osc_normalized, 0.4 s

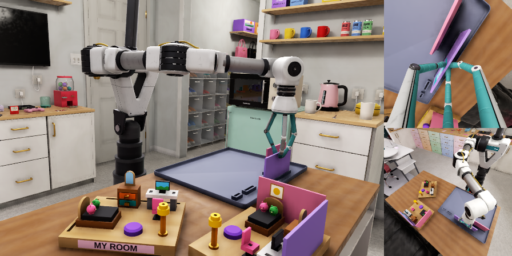R 721 97 98, 0 0 -100, 100 0 0, 5, tips 0 -12 199, 5 4 200, -6 4 200. Base. Camera 1124 -841 374, -64 74 -20, 75 66 3

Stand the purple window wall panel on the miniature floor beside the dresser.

[0.004, 0.001, 0.053, 0.000, 0.000, 0.000, 1.00, 0.000, 0.019, -0.001, -0.034, -0.019, -0.012, 0.029, -0.017, -0.014, 0.000, 0.000, 0.000]
